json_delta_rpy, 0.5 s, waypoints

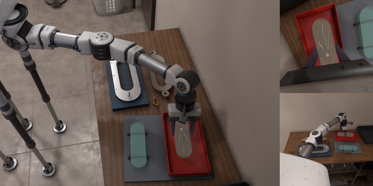R 924 -291 82, 5 -30 -95, -99 -14 -1, 58. Camera 813 -803 990, -6 60 -80, 99 10 1

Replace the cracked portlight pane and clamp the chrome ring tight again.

{"arm": {"position": {"x": -2.6, "y": 0.2, "z": -24.0}, "rotation": {"roll": 0.1, "pitch": -0.1, "yaw": 0.4}, "grip": 0.43}}
